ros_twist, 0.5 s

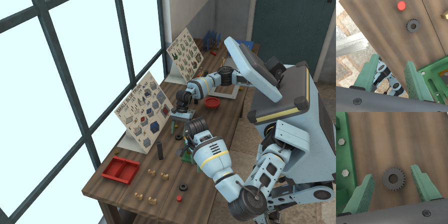R 585 86 41, 0 54 -84, 100 0 1, 59. L 378 406 200, -1 0 -100, 71 -71 -1, 42. Base. Camera 156 1114 1083, 33 -71 -62, -93 -37 -7

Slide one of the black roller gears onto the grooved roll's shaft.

right_twist: {linear: {x: 0.000, y: 0.001, z: -0.045}, angular: {x: 0.00, y: 0.00, z: 0.00}}
right_gripper: {position: 0.059}
left_twist: {linear: {x: 0.000, y: 0.000, z: 0.000}, angular: {x: 0.00, y: 0.00, z: 0.00}}
left_gripper: {position: 0.042}
cmd_vel: {linear: {x: 0.000, y: 0.000}, angular: {z: 0.000}}
